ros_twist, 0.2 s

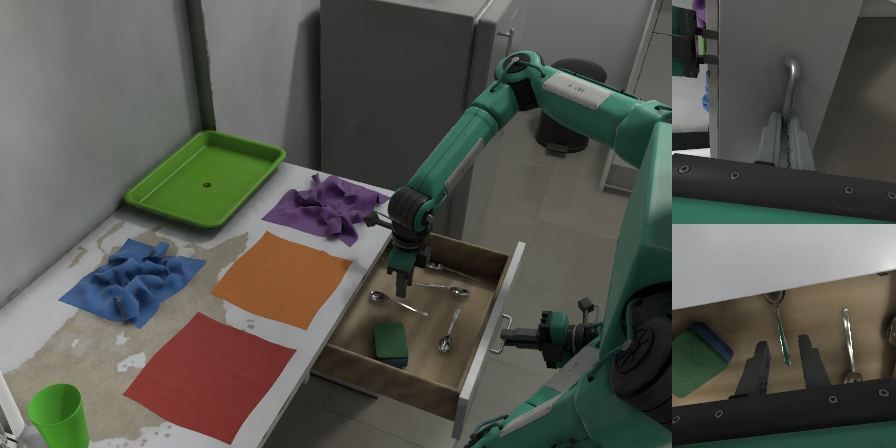R 515 -185 689, -1 0 -100, -1 -100 1, 30. L 280 -151 667, 94 0 -34, -34 0 -94, 8. Base. Camera 235 839 1692, 31 -72 -62, -92 -40 1

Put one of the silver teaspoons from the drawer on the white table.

right_twist: {linear: {x: 0.014, y: -0.003, z: -0.096}, angular: {x: 0.00, y: 0.01, z: 0.00}}
right_gripper: {position: 0.029}
left_twist: {linear: {x: 0.000, y: 0.000, z: 0.000}, angular: {x: 0.00, y: 0.00, z: 0.00}}
left_gripper: {position: 0.000}
cmd_vel: {linear: {x: 0.000, y: 0.000}, angular: {z: 0.00}}
